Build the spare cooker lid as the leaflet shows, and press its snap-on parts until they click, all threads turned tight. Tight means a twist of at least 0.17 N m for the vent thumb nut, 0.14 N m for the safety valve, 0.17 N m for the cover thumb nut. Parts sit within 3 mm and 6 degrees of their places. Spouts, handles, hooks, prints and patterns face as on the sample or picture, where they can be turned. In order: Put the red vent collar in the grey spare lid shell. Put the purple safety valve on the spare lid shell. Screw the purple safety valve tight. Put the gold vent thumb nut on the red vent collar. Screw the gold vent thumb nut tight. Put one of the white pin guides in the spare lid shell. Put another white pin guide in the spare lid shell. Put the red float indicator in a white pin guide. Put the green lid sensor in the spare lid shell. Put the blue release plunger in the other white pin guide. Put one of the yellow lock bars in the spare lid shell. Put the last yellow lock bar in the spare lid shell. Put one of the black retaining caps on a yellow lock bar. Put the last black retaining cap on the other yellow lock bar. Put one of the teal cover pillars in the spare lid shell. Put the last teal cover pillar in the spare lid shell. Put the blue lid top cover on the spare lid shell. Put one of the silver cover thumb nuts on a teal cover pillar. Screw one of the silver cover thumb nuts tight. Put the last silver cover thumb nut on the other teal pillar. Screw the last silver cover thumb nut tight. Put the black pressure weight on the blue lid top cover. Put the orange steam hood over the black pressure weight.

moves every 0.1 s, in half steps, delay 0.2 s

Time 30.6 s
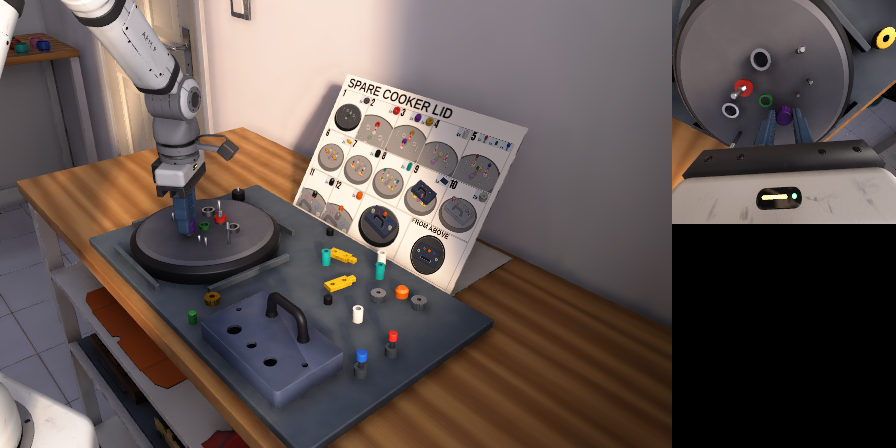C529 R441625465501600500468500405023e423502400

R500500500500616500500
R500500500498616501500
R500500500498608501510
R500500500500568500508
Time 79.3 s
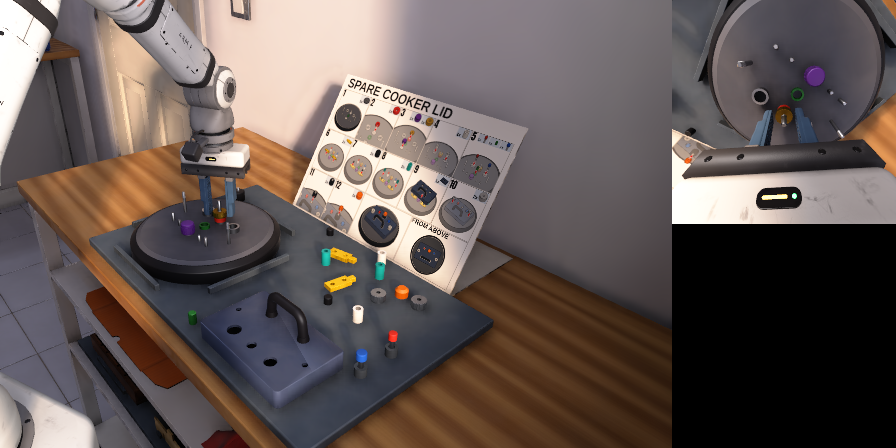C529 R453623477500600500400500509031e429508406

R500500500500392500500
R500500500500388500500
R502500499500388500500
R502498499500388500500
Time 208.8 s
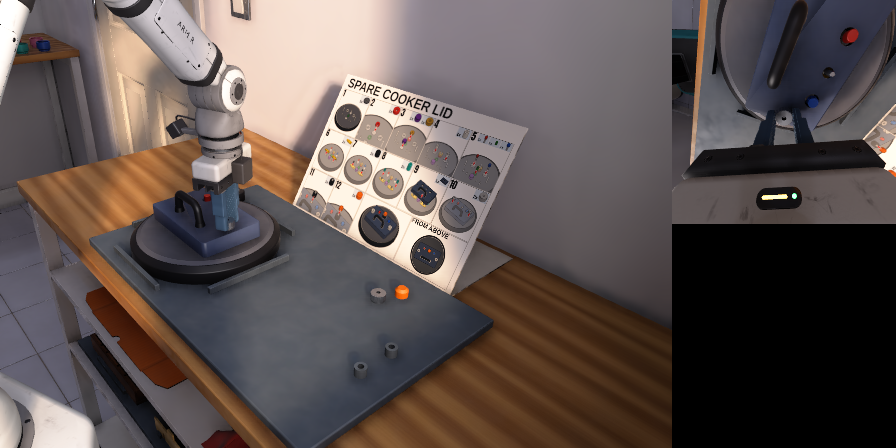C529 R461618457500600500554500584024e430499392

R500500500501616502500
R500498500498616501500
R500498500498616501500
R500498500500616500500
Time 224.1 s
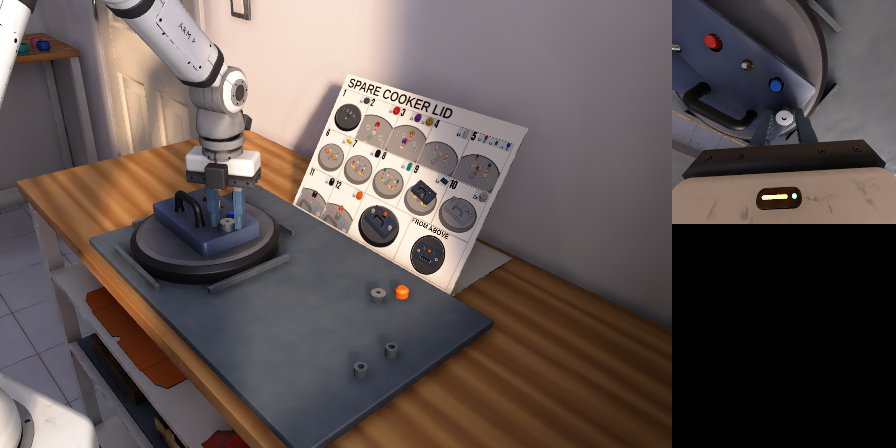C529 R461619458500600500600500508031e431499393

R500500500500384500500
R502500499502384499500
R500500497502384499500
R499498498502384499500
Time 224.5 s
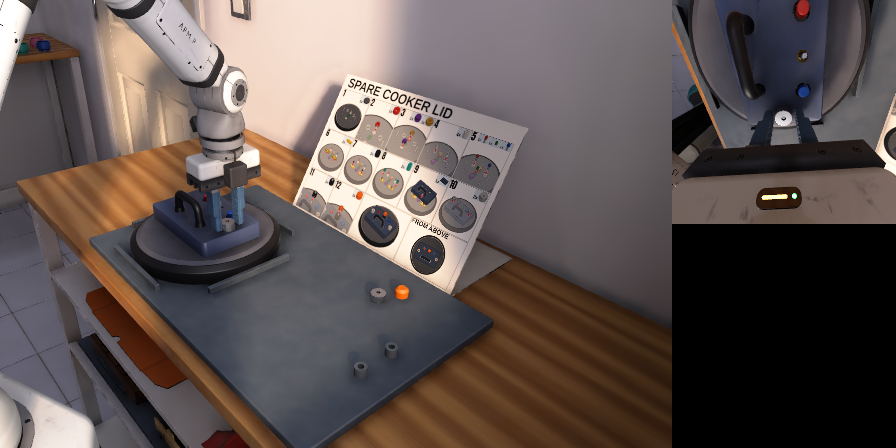C529 R461619458500600500558500581031e431499393

R500500500500384500500
R500500500500392500469
R500500500502432499500
R500498500502476499500
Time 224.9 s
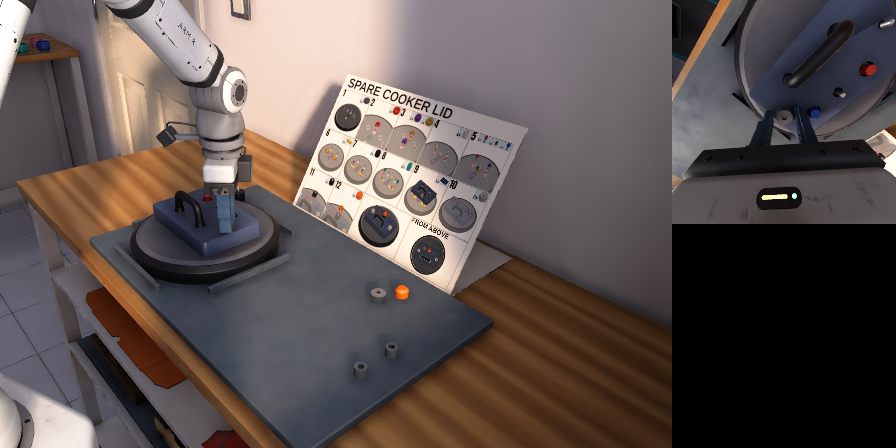C529 R461619457500600500477500597031e431500393

R500498500500496500500
hold
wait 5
R500498500500548500500
R500498500500598500500
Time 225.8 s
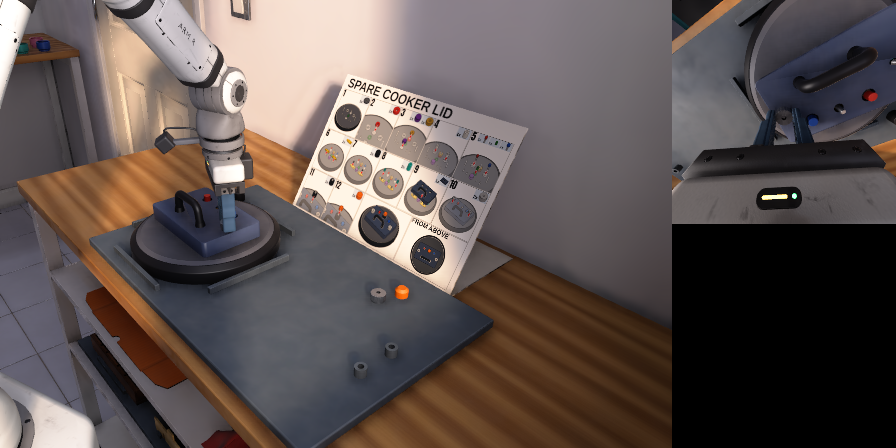C529 R461619457500600500467500594024e431499393

R500498500498616501500
R500498500498616501500
R500498500498616501500
R500498500498616501500
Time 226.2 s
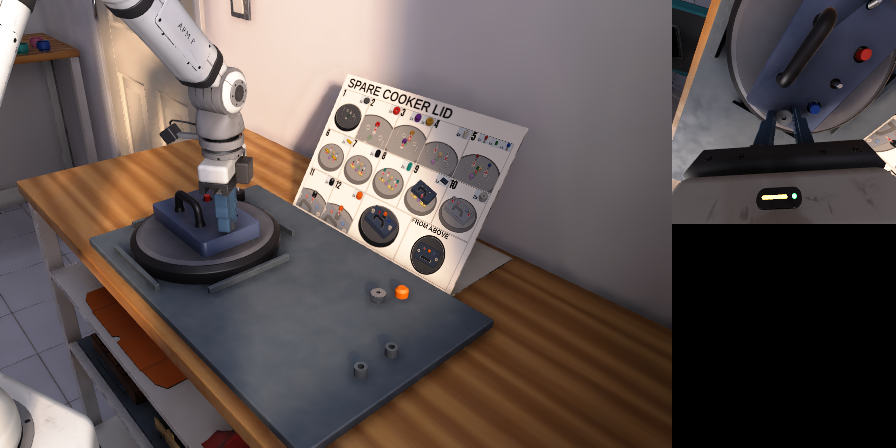C529 R461619457500600500534500594024e431499393

R500498500498616501500
R500498500498616501500
R500498500498618501500
R500498500498618501500
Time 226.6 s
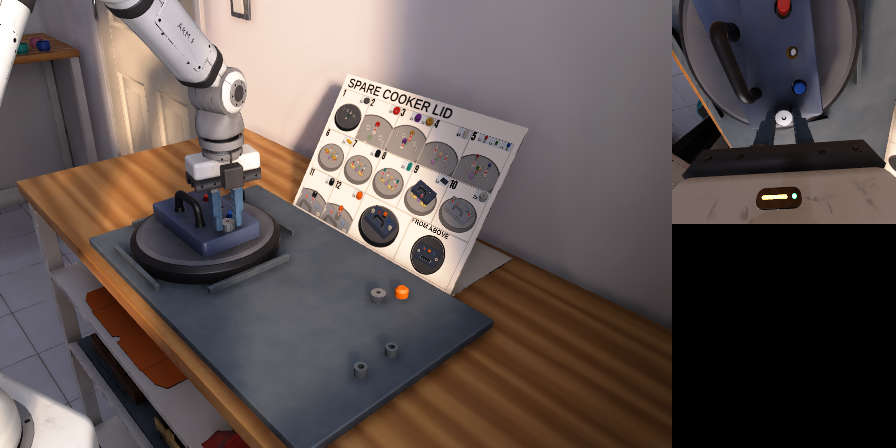C529 R461619457500600500594500535024e431499393

R500498500500616503500
R500498500501616502500
R500498500501618502500
R500498500501618502500
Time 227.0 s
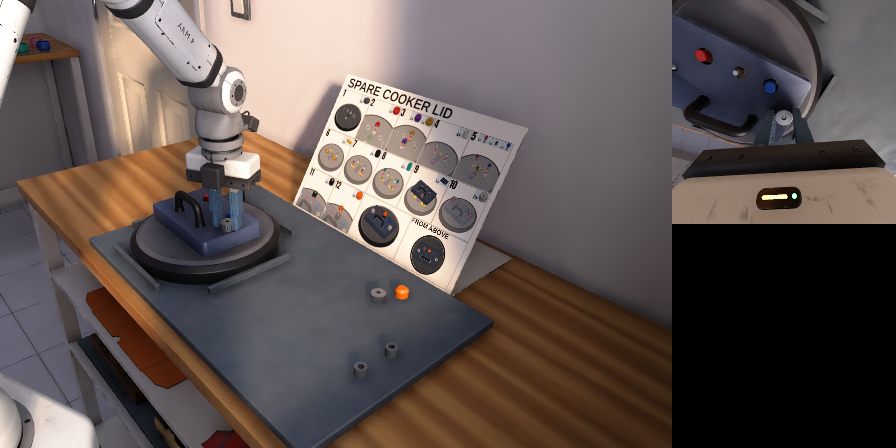C529 R461619457500600500586500450024e431499393

R500498500501616502500
R500498500501616502500
R500498500501616502500
R500498500500616500500
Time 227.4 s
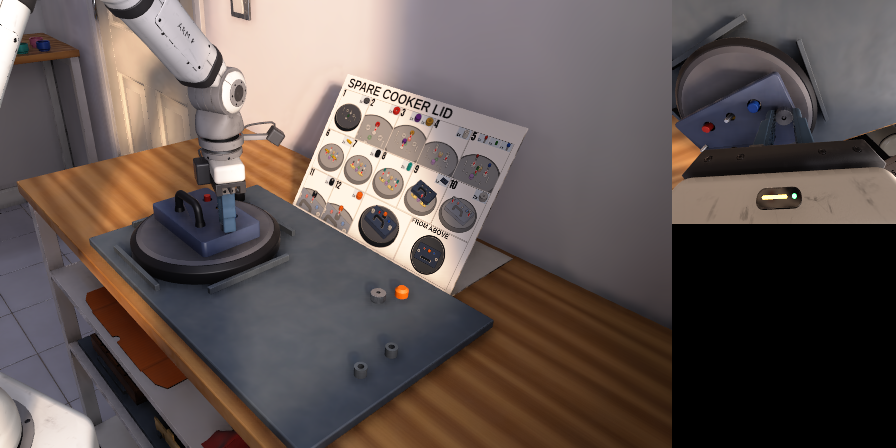C529 R461619457500600500516500401024e431499393

R500498500500616500500
R500498500500618500500
R500498500500618500500
R500498500500610500500
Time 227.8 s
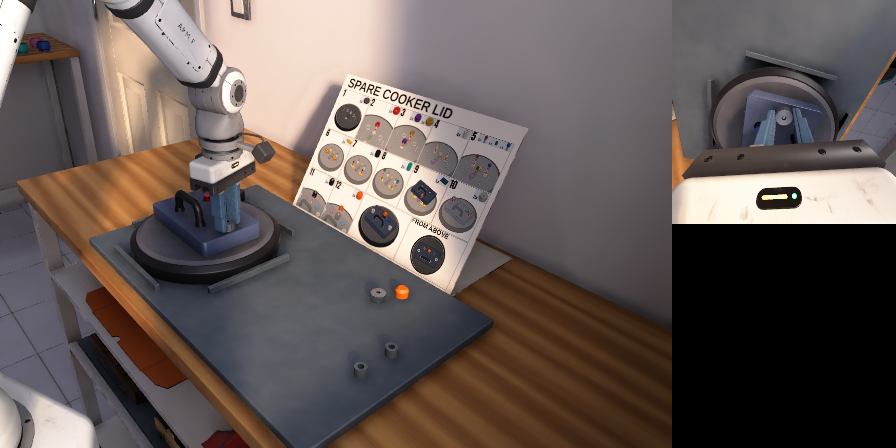C529 R461619457500600500435500424024e431499393

R500498500500570500500
R500498500500528500500
hold
hold
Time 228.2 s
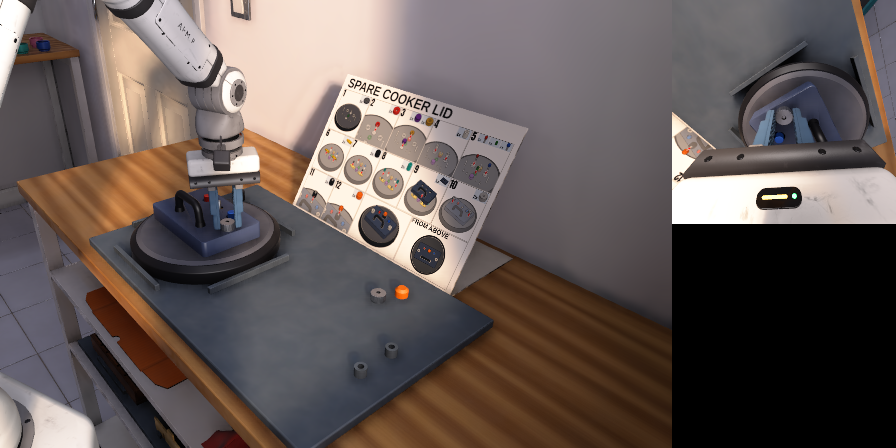C529 R461619458500600500403500477024e431499393

R500498500500514500500
R500498500500528500500
R500498500500522500500
hold
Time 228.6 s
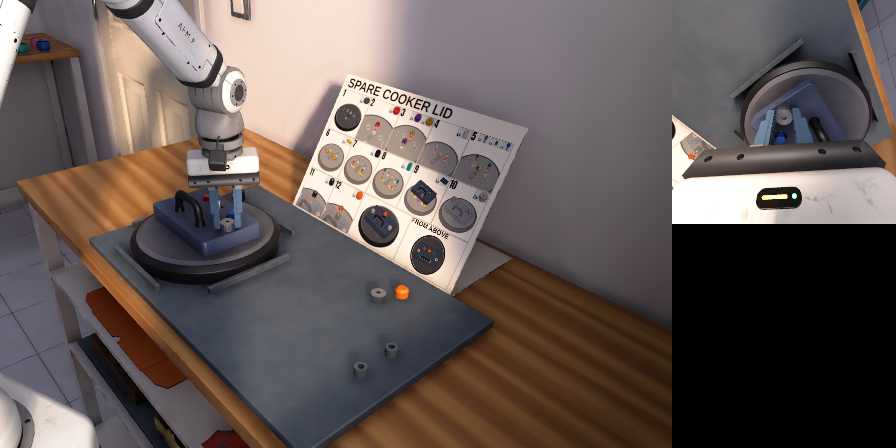C529 R461619458500600500401500484024e431499393

hold
R500498500500502500510
R500498500500502500509
hold
hold
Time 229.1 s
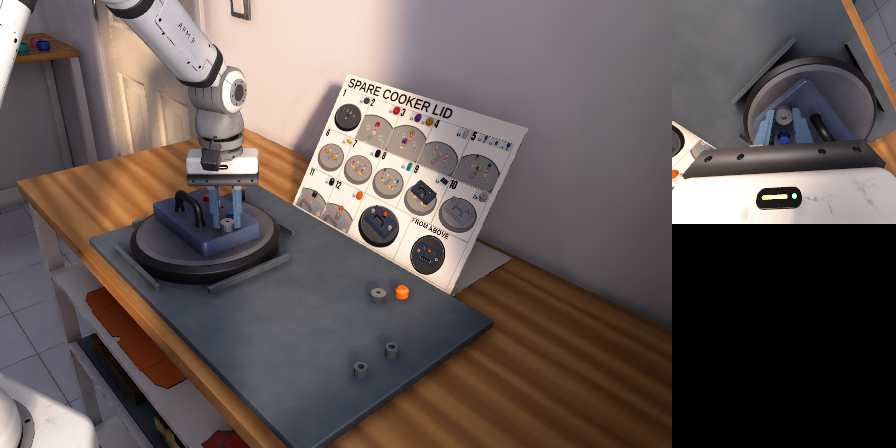C529 R461619458500600500400500490023e431499393

hold
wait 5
R499502498
hold
hold
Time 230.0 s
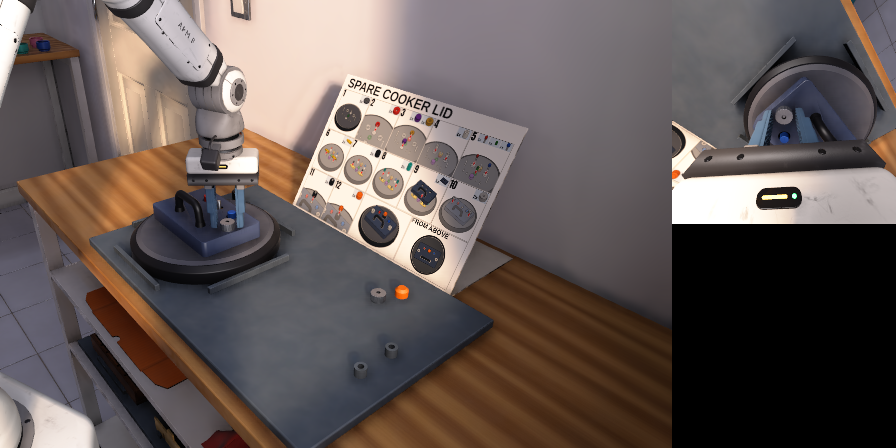C529 R461618458500600500400500491032e431499393

hold
R502486499
R508474497500496500506
R532476486501478502500
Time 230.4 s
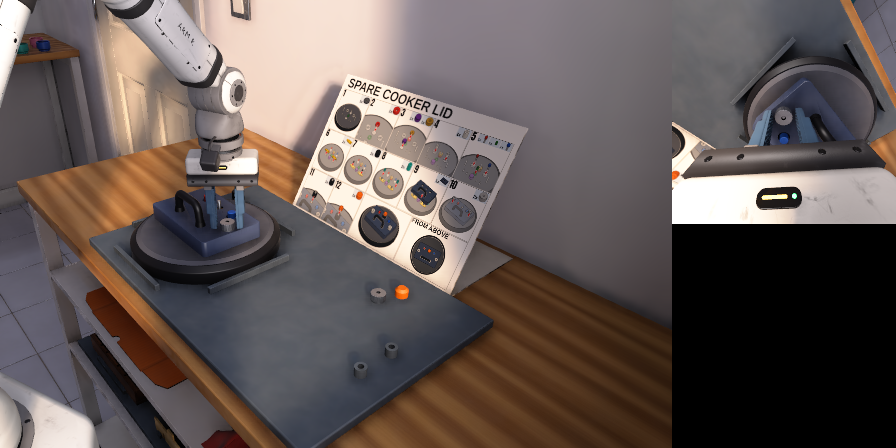C529 R461618457500600500400500491032e430499392

R559486475500456500500
R582496469500432500500
R588504464500416500500
R588510464500410500500
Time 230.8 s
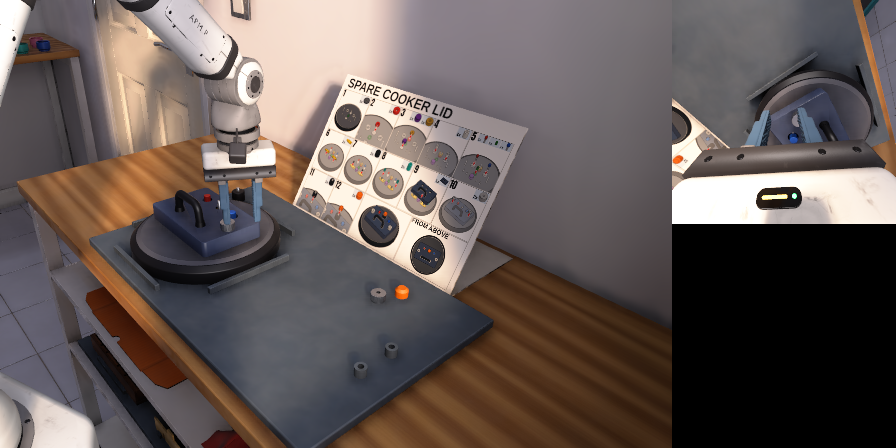C529 R472614453500600500408500461038e435499389

R583512465502408499500
R580512467500408497500
R579512468500408497500
R579516468499408498500
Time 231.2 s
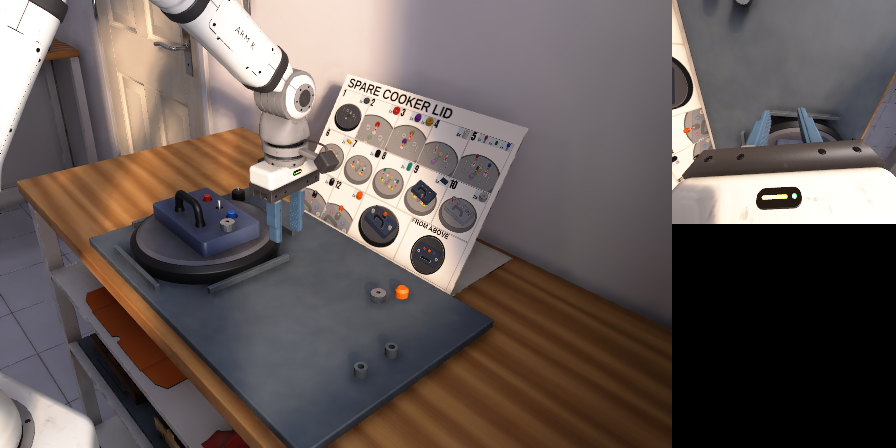C529 R491617445500600500453500412038e444501387

R580518467500408500500
R586522465500408500500
R591524461500412497500
R585526463500432497500
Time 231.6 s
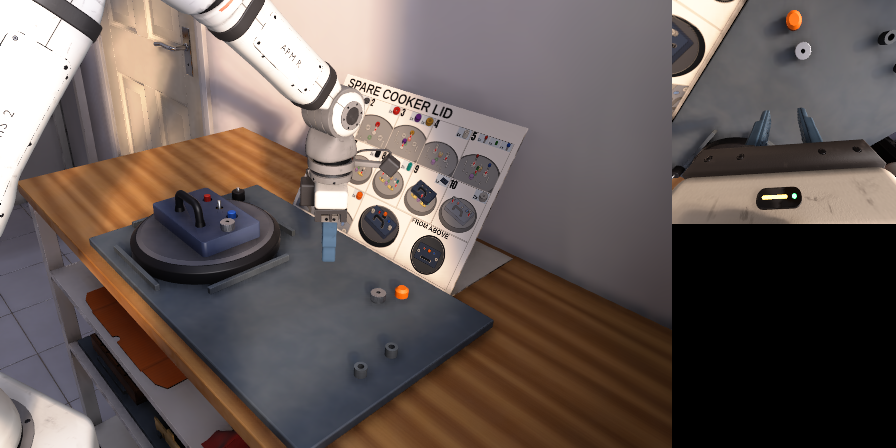C529 R509621438499600500520500402038e454506387

R571528471500454500500
R542526483500476500500
R518522494
R503512498
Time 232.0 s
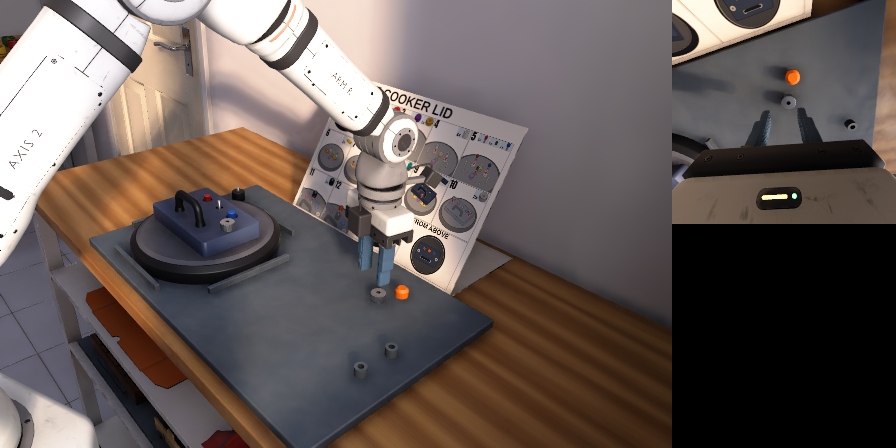C529 R524627431499600500555501416038e464513386

hold
hold
hold
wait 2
R500506500
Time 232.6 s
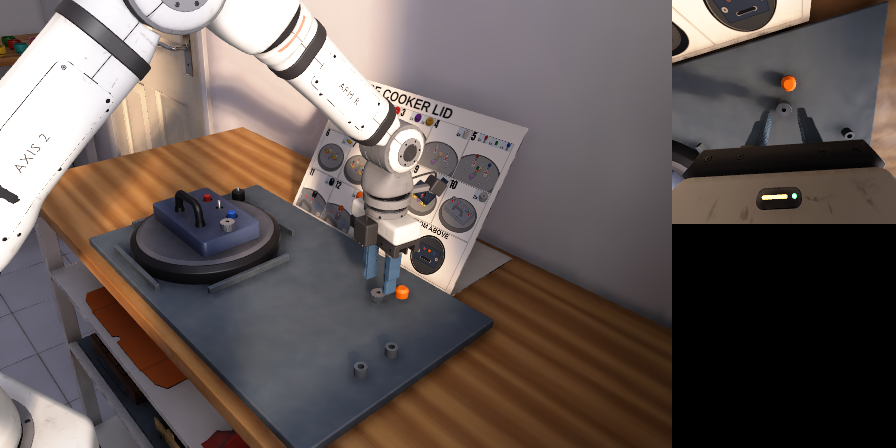C529 R524628431500600500555500416038e465513386

R500514500
R500524500
R500526500
R500522500
R500514500
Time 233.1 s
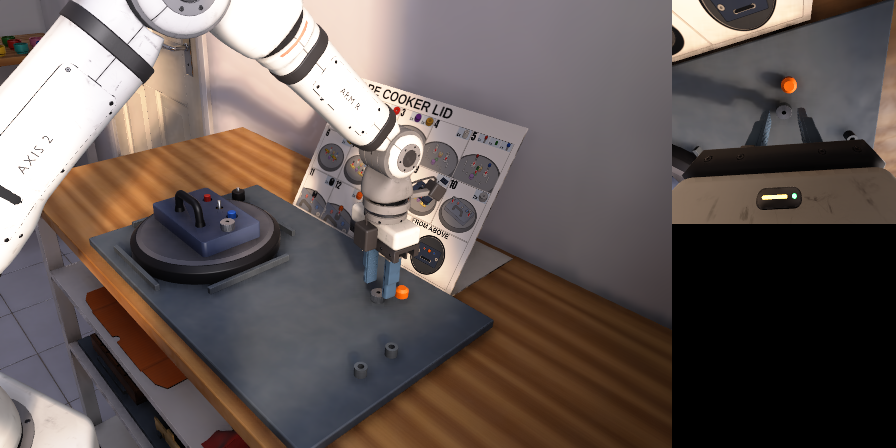C529 R524632431500600500555500416038e466515388

hold
hold
R499500498500500500462
hold
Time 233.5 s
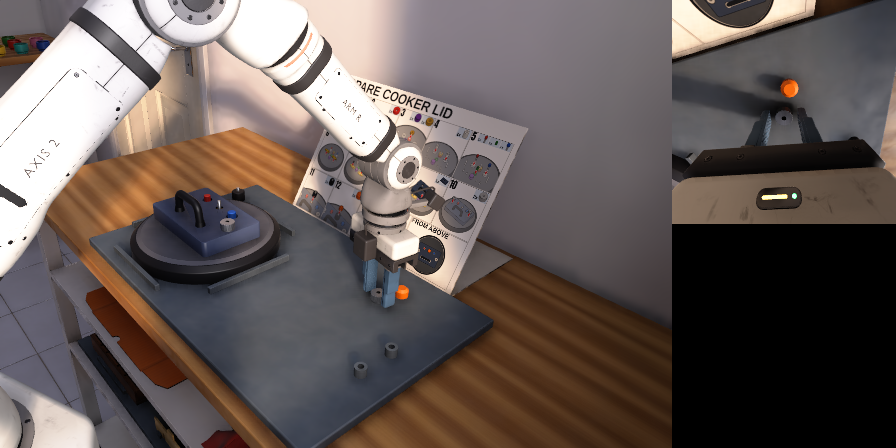C529 R524635431500600500555500416038e467516388

hold
hold
hold
hold
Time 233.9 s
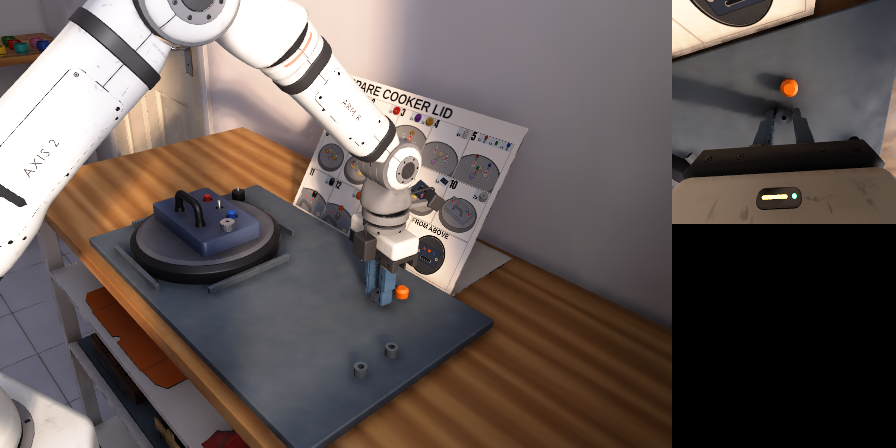C529 R524635431500600500555500416024e467516388

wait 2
R497486502500498500500
R488472507500492500500
R464458522500476500500
R438450537500458500500
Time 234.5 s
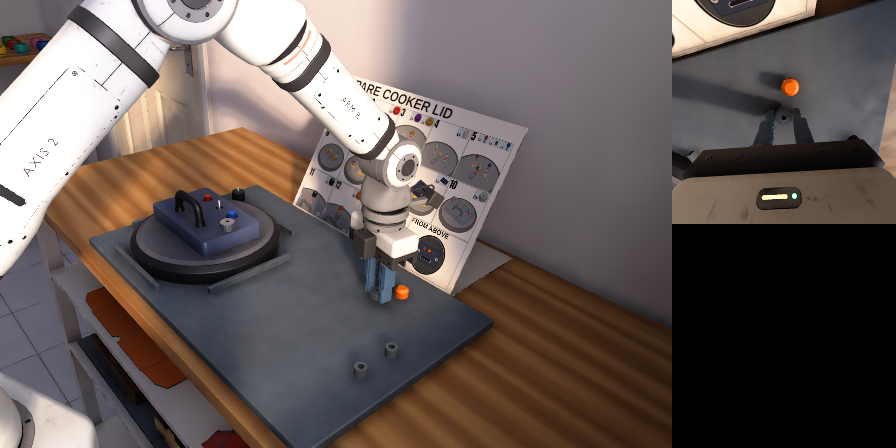C529 R523632432500600500557500418024e465515388

R416448551500438500500
R403452558500422500500
R402456559500412500500
R405462557500410500500
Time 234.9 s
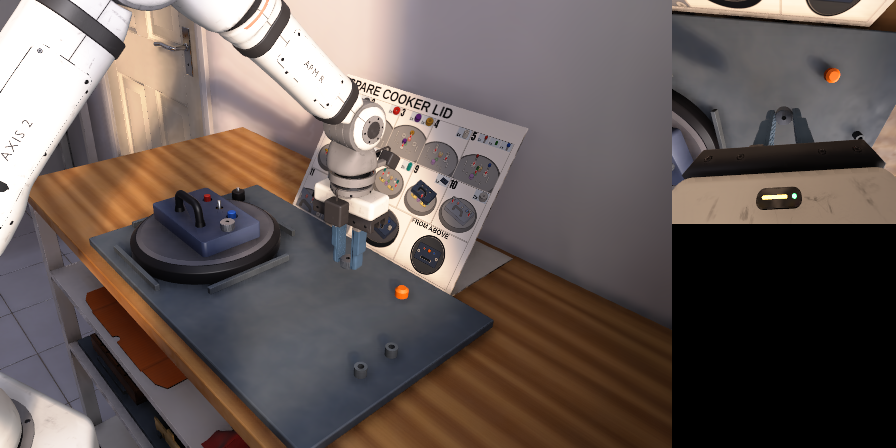C529 R506621442500600500587500450024e453507389

R410468553501410502500
R414470552501408502500
R417472553500408500500
R416474551500410500500
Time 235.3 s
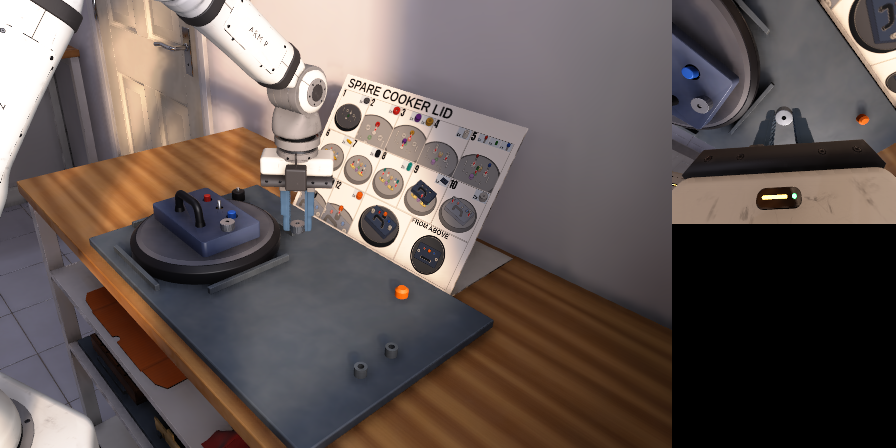C529 R486614454500600500598500517024e442502391

R416478551501410502500
R414480552501408502500
R411482555500408500500
R405484557502410499500
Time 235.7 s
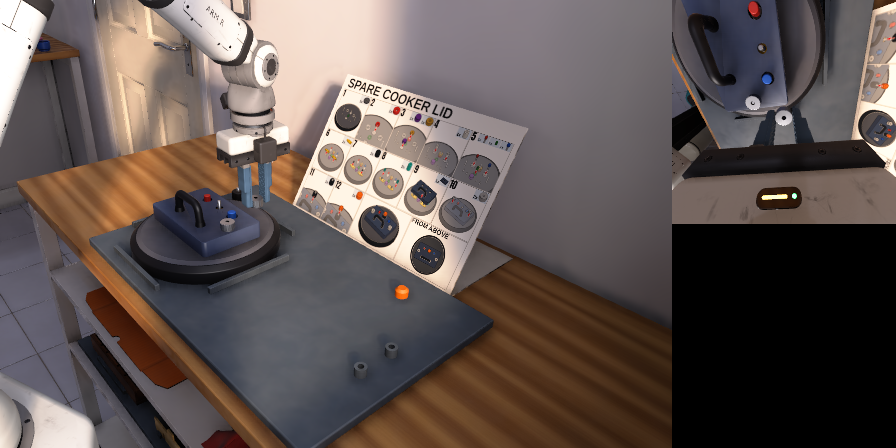C529 R468609466500600500565500576024e433501395

R400490560501412502500
R399498562501418502500
R411510555501440502500
R430522543501464502500
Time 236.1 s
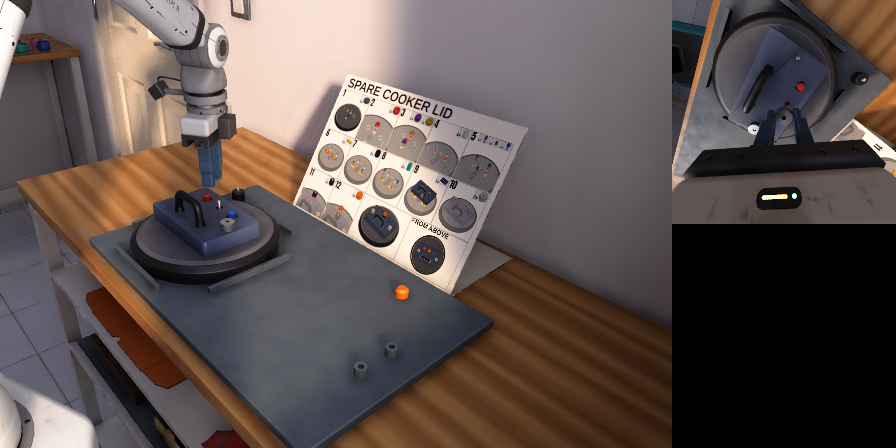C529 R446607479500600500504500600024e424503400

R456526525501482502500
R480526513
R494518505
R498510501
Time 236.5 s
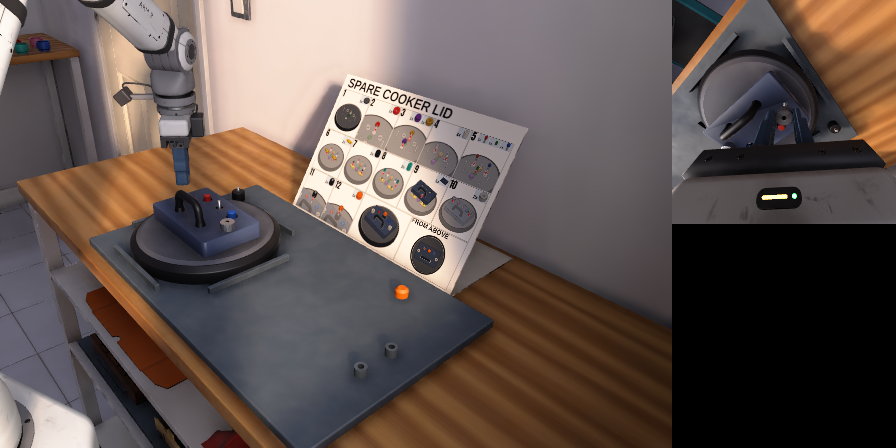C529 R435612485500600500486500599024e420506406

R500504500
hold
hold
hold
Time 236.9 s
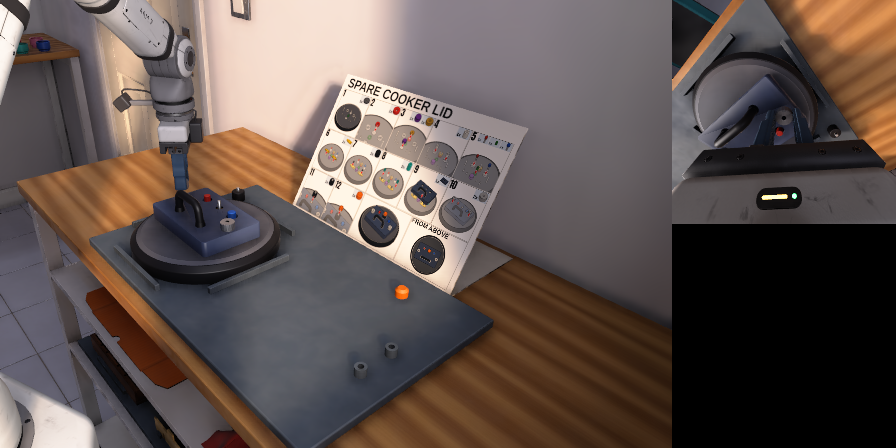C529 R435614486500600500487500599024e420507407

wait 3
R502506499
R502512499
R500516500
R500514500
R499514498
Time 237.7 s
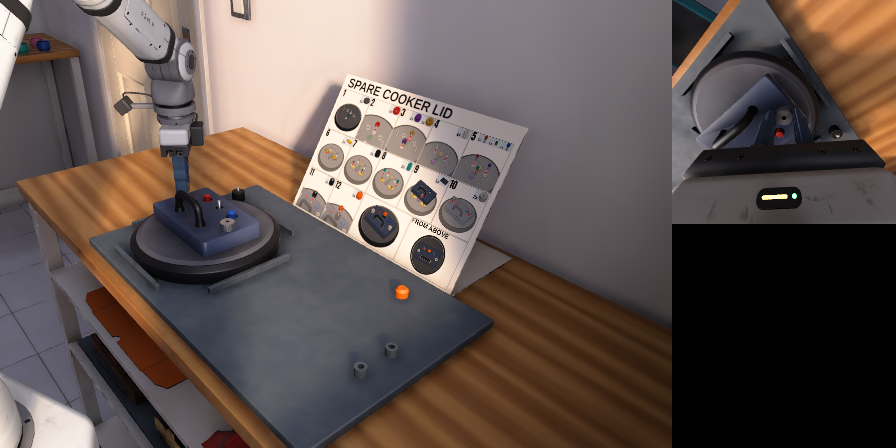C529 R435616486500600500487500599024e420508408

R499512498
R500506500
hold
hold
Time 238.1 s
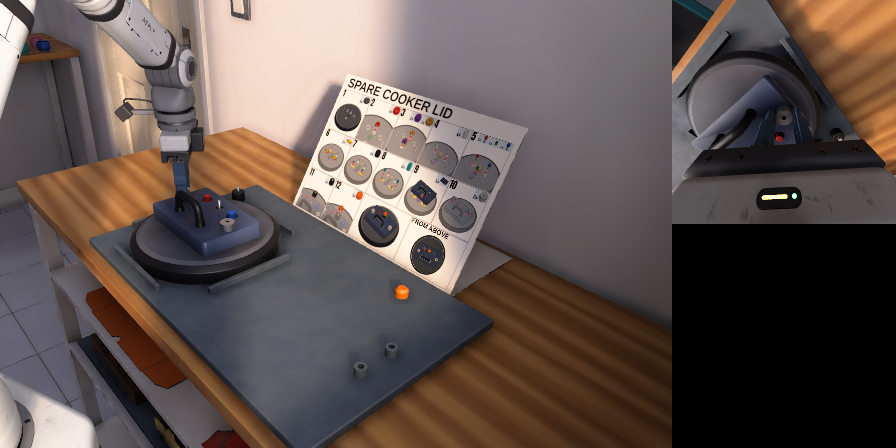C529 R435618486500600500487500599024e421508409

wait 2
R500504500500548500500
R500504500499598498500
R500504500499616498500
R500504500498616501500
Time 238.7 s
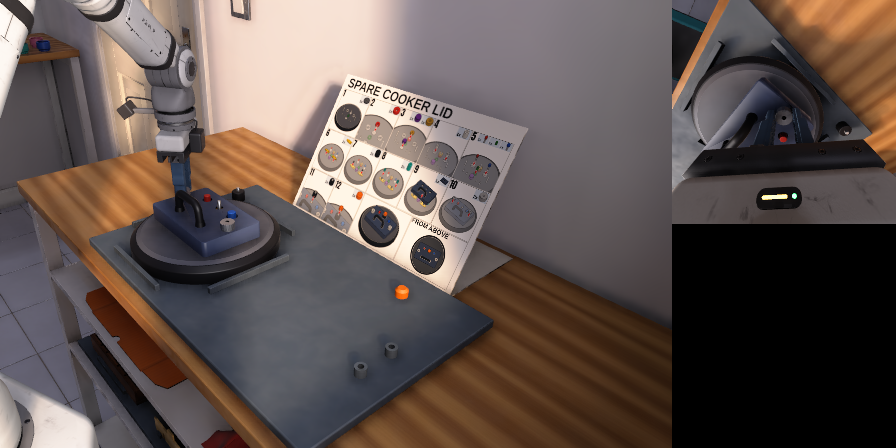C529 R435618486500600500522500598024e420508409

R500502500498618501500
R500502500498618501500
R500502500498618501500
R500502500498616501500
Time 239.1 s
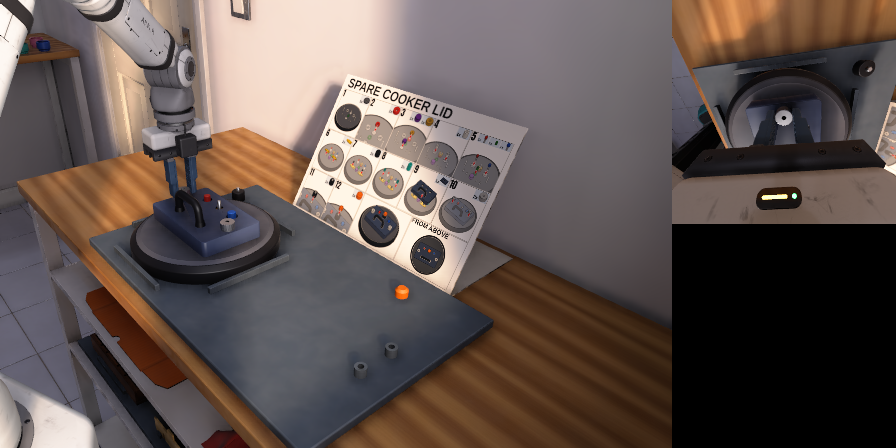C529 R435618486500600500589500546024e420508408

R500502500498616501500
R500502500498616501500
R500502500500616503500
R502502499501616502500
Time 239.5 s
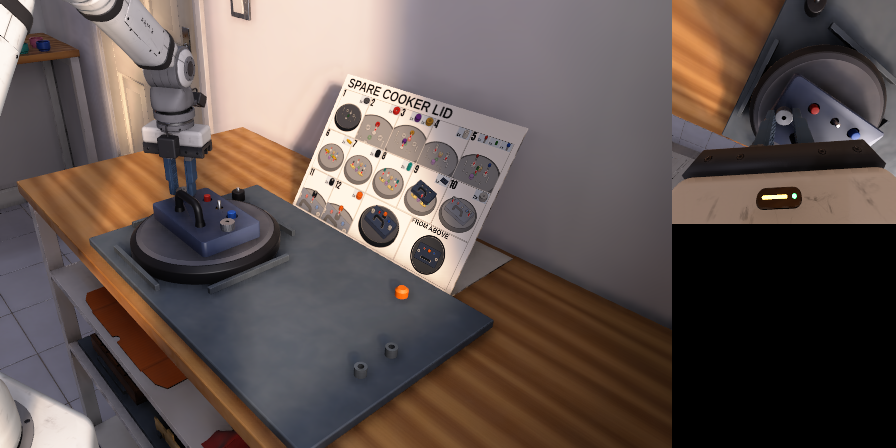C529 R435618486501600500592499461024e420508409

R502502499500616500500
R502502499498616501500
R502500499500618500500
R502500499500618500500
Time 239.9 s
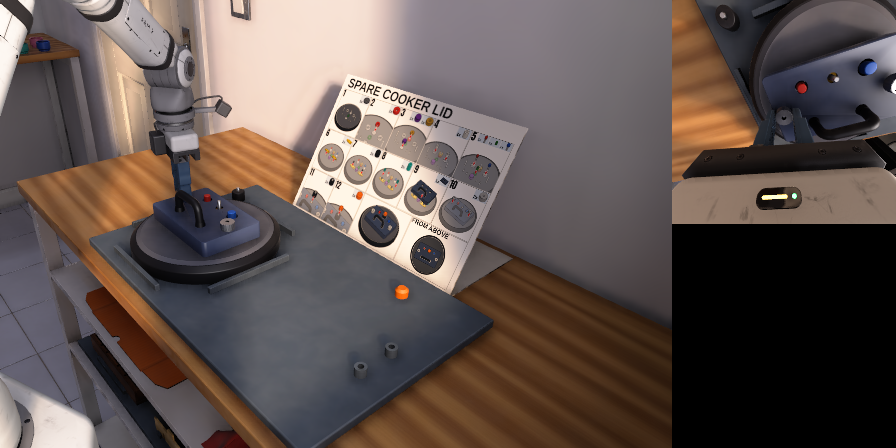C529 R435618486500600500530500404024e420508409

R502500499500616500500
R502500499500616500500
R502500499498616501500
R502500499498616501500
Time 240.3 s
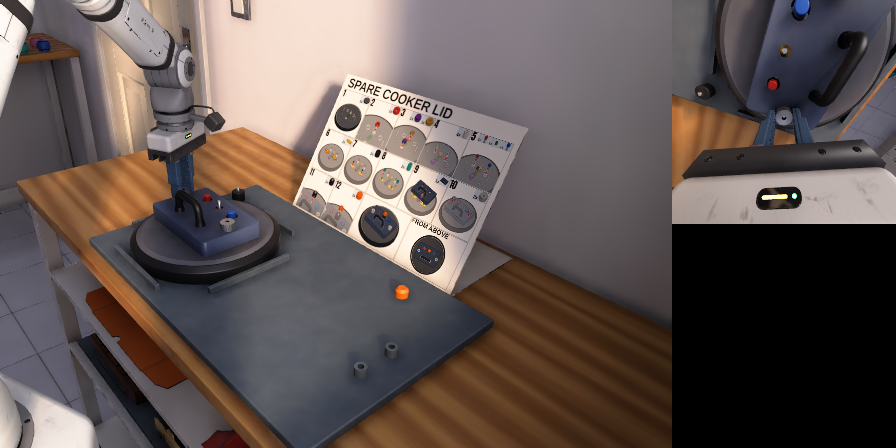C529 R435618486500600500445500416024e420508409

R502500499500616500500
R502500499500608500510
R502500499498568501507
hold
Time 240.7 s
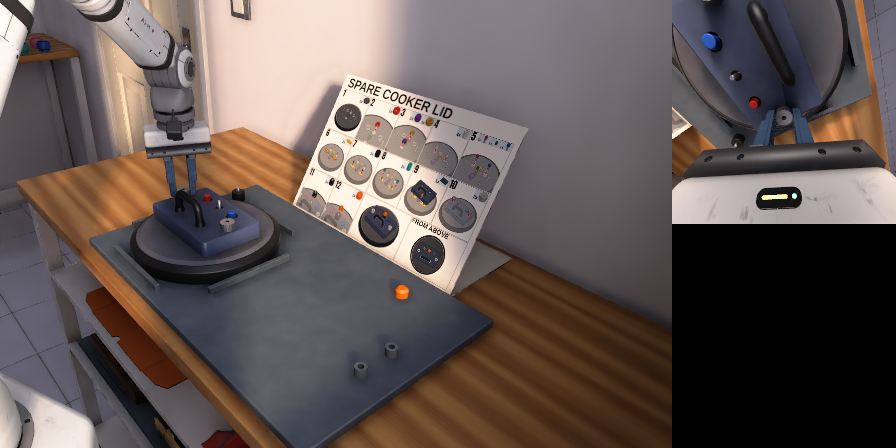C529 R435618486500600500401500486025e420508409

R500500500500504500500
R500498500502492499500
R500498500502452499500
R499500498500412500500
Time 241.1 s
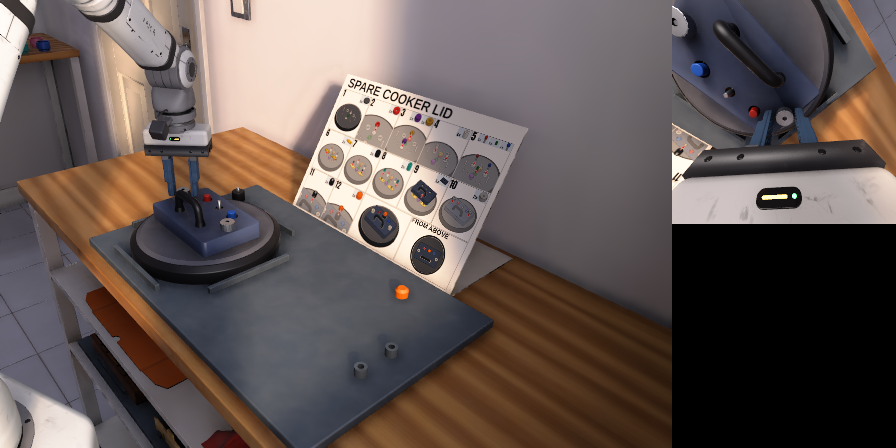C529 R435618486500600500400500495031e421508409

R499500498500392500500
R500500500500388500500
R500498500500388500500
R500500500500388500500
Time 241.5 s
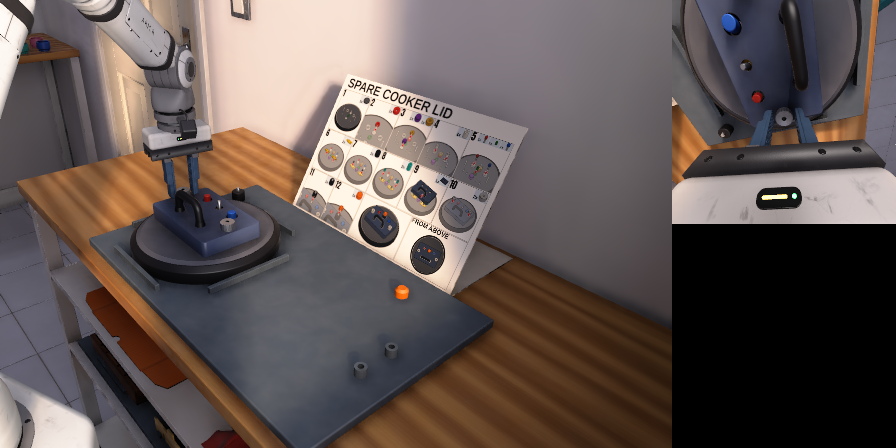C529 R435618485500600500430500428031e420508409

R500500500500388500500
R500500500500390500500
R500500500501390502500
R500500500501388502500
